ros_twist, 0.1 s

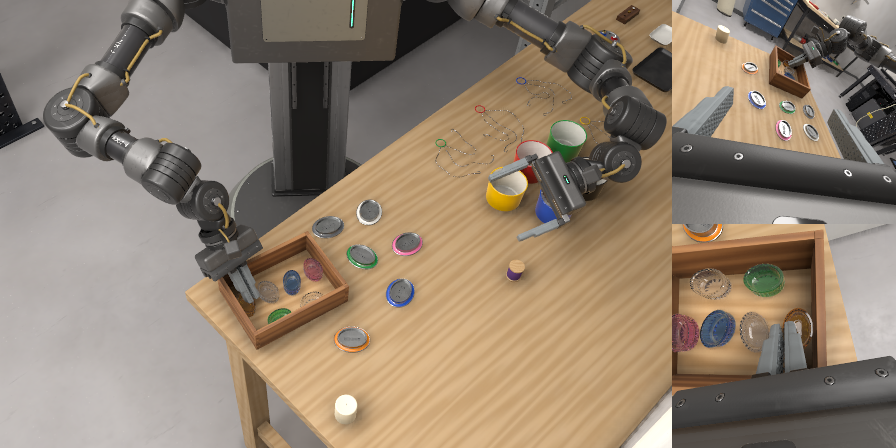R 645 -143 33, 44 36 -82, 63 -78 0, 4. L 572 335 186, 26 -93 -24, -88 -34 33, 110. Camera 1392 -65 1258, -59 6 -80, 6 100 3

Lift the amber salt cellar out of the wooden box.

right_twist: {linear: {x: 0.000, y: 0.000, z: 0.000}, angular: {x: 0.00, y: 0.00, z: 0.00}}
right_gripper: {position: 0.000}
left_twist: {linear: {x: 0.000, y: 0.000, z: 0.000}, angular: {x: 0.00, y: 0.00, z: 0.00}}
left_gripper: {position: 0.110}
